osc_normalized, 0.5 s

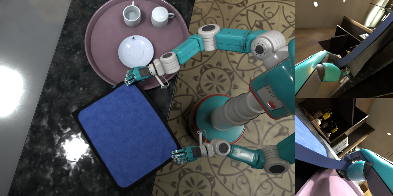R 468 -307 1048, 69 -15 -71, 69 -15 71, 1, tips 11 28 80, 14 39 83, 3 39 83, -8 33 80, -18 35 72. L 464 -11 1022, 82 -30 -50, -47 16 -87, 1, tips 10 -30 80, 14 -41 83, 2 -40 83, -8 -33 80, -19 -34 72. Camera 544 -55 1995, -11 -18 -98, -85 52 0

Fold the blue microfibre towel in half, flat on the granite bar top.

[0.000, -0.002, 0.054, 0.000, 0.028, -0.014, 1.00, 0.000, 0.000, 0.000, 0.000, 0.000, 0.000, 0.000, 0.000, 0.000, 0.000, 0.000, 0.000, 0.000, 0.000, 0.000, 0.013, -0.004, 0.076, 0.020, 0.037, 0.000, 1.00, 0.000, 0.000, 0.000, 0.000, 0.000, 0.000, 0.000, 0.000, 0.000, 0.000, 0.000, 0.000, 0.000, 0.000, 0.000]
